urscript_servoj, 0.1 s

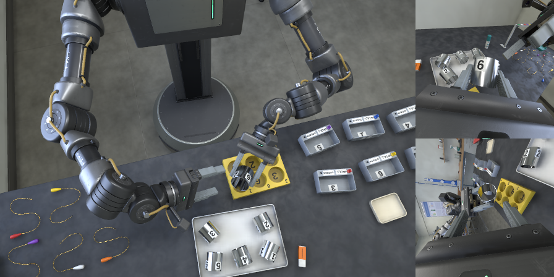R joints 80 16 -63 58 -70 36 -77, 618 11 232, -18 90 -40, 47 -28 -84, 79. L joints 48 32 -41 118 -49 -44 -95, 611 91 189, 73 -55 -40, -59 -80 2, 52. Torso joints 742. Camera 753 -25 988, -32 4 -95, 15 99 -1
servoj([1.3932, 0.2783, -1.0935, 1.0185, -1.2173, 0.6232, -1.3443]) # right
rq_move(72) # right
servoj([0.8346, 0.5667, -0.7176, 2.0615, -0.8623, -0.7614, -1.6585]) # left
rq_move(134) # left
set_torso([0.742])

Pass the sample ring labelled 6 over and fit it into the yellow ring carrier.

servoj([1.4693, 0.1912, -1.2303, 0.8221, -1.2075, 0.7405, -1.3689]) # right
servoj([0.8381, 0.5651, -0.7183, 2.0620, -0.8665, -0.7628, -1.6544]) # left
rq_move(157) # left
set_torso([0.741])
